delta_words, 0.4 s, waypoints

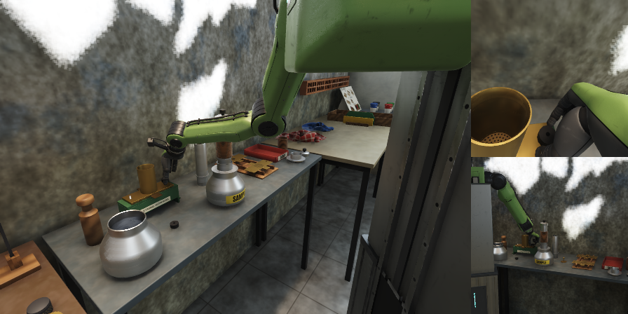R -266 376 820, -22 97 -7, -30 0 96, 21, tips 15 22 125, 15 72 126, 6 43 74, -10 40 66. Base. Camera 480, -1 34 94, 100 2 0

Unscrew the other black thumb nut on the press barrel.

R right 0 tipnear 1 cw 1 tipleft 1 close 21t499511498i500489498m500500500r500500500 B500500500
